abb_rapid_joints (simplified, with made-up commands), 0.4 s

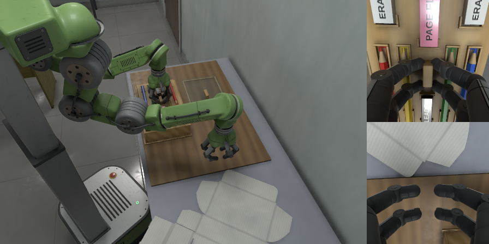R joints 50 -23 85 49 123 144 -76, 335 -505 136, 0 0 -100, -85 52 0, 16, tips 18 -17 130, 18 16 130, -18 16 130, -18 -17 131. L joints -45 -6 60 58 119 149 134, 392 -111 114, 0 1 -100, -87 50 0, 8, tips 19 12 146, 18 -12 146, -18 -11 146, -18 11 146. Torso joints 730. Base. Camera -159 -833 964, 46 48 -74, 72 -69 0
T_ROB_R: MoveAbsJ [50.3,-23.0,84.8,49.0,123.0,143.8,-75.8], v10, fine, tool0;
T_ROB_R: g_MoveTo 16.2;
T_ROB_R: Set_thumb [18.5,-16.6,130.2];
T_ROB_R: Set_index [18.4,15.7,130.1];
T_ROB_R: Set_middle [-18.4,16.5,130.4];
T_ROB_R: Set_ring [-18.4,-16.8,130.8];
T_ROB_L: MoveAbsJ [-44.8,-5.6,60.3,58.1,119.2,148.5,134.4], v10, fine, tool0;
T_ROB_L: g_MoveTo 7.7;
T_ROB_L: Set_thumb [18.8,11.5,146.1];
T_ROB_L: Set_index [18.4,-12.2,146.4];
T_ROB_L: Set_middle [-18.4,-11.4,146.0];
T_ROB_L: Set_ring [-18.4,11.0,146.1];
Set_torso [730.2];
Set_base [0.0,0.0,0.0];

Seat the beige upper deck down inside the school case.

T_ROB_R: g_MoveTo 15.8;
T_ROB_R: Set_index [18.4,15.8,130.0];
T_ROB_R: Set_middle [-18.4,16.0,130.3];
T_ROB_R: Set_ring [-18.4,-17.2,130.9];
T_ROB_L: MoveAbsJ [-44.0,-5.9,58.5,60.0,121.4,146.9,134.9], v20, fine, tool0;
T_ROB_L: g_MoveTo 0.0;
T_ROB_L: Set_thumb [18.5,-5.2,137.4];
T_ROB_L: Set_index [18.4,13.7,132.5];
T_ROB_L: Set_middle [-18.4,12.4,133.2];
T_ROB_L: Set_ring [-18.4,-12.8,133.3];
Set_base [0.1,0.0,0.0];
